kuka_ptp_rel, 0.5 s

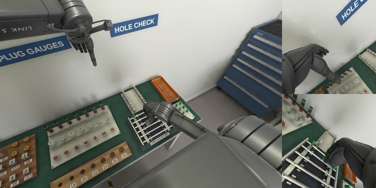R joints -14 33 -14 122 8 -61 31, 409 -237 933, 6 0 -100, 100 1 6, 5, tips 12 29 104, 18 48 105, 3 47 105, -8 34 55, -18 33 50. L joints 120 5 -110 84 -95 69 -99, 562 -65 1278, 0 0 -100, -100 0 0, 81, tips 13 10 103, 18 -89 104, 3 -90 105, -11 -90 102, -24 -88 86. Torso joints 893. Base. Head -29 52. Camera 120 -38 1557, 54 -30 -79, -48 -88 0

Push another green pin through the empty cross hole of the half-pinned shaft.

R: PTP_REL {A1 3.53, A2 -5.46, A3 -4.26, A4 -4.18, A5 -5.07, A6 -0.51, A7 0.39}
R: GRIP(0.0)
L: PTP_REL {A1 0.05, A2 -0.09, A3 0.02, A4 0.02, A5 0.01, A6 0.06, A7 0.09}
